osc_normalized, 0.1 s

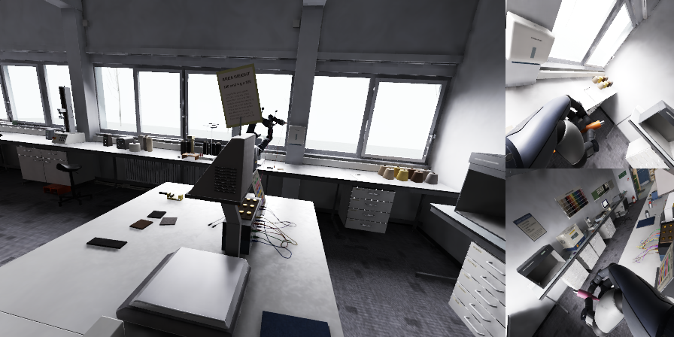R 388 -372 673, 82 44 -38, 43 -90 -10, 2, tips 18 34 106, 19 57 108, 7 44 64, -10 43 57, -22 41 52. L 389 373 673, 82 -43 -38, -42 -90 10, 2, tips 18 -34 106, 19 -57 108, 7 -45 63, -10 -43 56, -22 -42 51. Base. Camera 766 -2457 761, -26 93 -25, 96 28 7

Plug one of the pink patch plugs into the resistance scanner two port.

[0.000, 0.000, 0.000, 0.000, 0.000, 0.000, 1.00, 0.000, 0.000, 0.000, 0.000, 0.000, 0.000, 0.000, 0.000, 0.000, 0.000, 0.000, 0.000, 0.000, 0.000, 0.000, 0.000, 0.000, 0.000, 0.000, 0.000, 0.000, 1.00, 0.000, 0.000, 0.000, 0.000, 0.000, 0.000, 0.000, 0.000, 0.000, 0.000, 0.000, 0.000, 0.000, 0.000, 0.000, 0.000, 0.000, 0.000]
